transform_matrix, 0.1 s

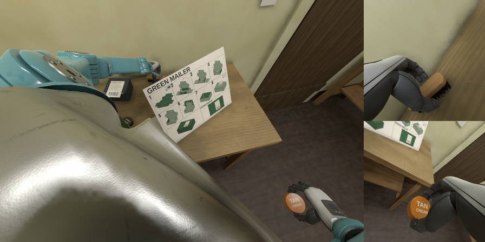R 345 -204 127, 0 0 -100, 82 57 0, 50, tips 15 14 124, 21 80 126, 4 78 125. L 455 629 39, 13 9 -99, -80 -58 -16, 56, tips 15 -11 125, 22 -82 125, 4 -83 125. Base. Head 45 60. Camera 83 47 658, 36 36 -86, 71 -71 0
right matrix: -0.566 0.824 -0.002 0.345 0.824 0.566 -0.003 -0.204 -0.001 -0.004 -1.000 0.127; gripper: 0.050; thumb: 0.015 0.014 0.124; index: 0.021 0.080 0.126; middle: 0.004 0.078 0.125
left matrix: 0.586 -0.800 0.127 0.455 -0.810 -0.579 0.089 0.629 0.002 -0.155 -0.988 0.039; gripper: 0.056; thumb: 0.015 -0.011 0.125; index: 0.022 -0.082 0.125; middle: 0.004 -0.083 0.125
base: 0.000 0.000 0.000
head: 0.783 1.041

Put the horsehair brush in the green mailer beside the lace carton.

right matrix: -0.566 0.824 -0.002 0.345 0.824 0.566 -0.003 -0.204 -0.001 -0.003 -1.000 0.127; gripper: 0.035; thumb: 0.016 0.028 0.122; index: 0.020 0.071 0.124; middle: 0.004 0.073 0.124
left matrix: 0.587 -0.800 0.126 0.455 -0.810 -0.580 0.091 0.629 0.000 -0.155 -0.988 0.039; gripper: 0.055; thumb: 0.015 -0.014 0.125; index: 0.022 -0.079 0.125; middle: 0.004 -0.080 0.125
